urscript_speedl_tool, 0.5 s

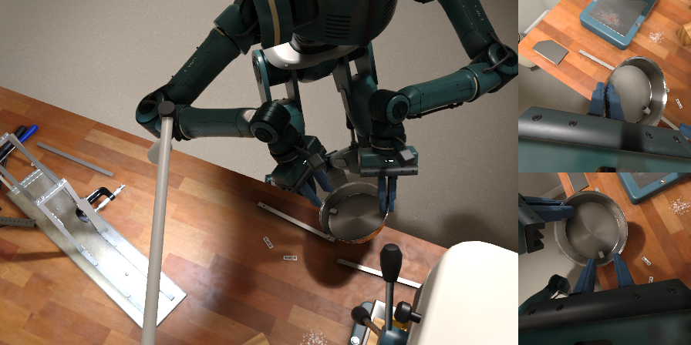R 107 901 477, 49 82 -29, -57 6 -82, 30. L 242 914 457, 6 78 -62, -100 8 1, 6. Camera 1058, -2 86 51, 100 2 0

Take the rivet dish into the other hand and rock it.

speedl(in_tool([-0.005, -0.008, 0.031, 0.11, -0.04, -0.34]), a=5) # right
rq_move(186) # right
speedl(in_tool([-0.005, -0.011, 0.017, -0.24, -0.10, -0.13]), a=5) # left
rq_move(255) # left
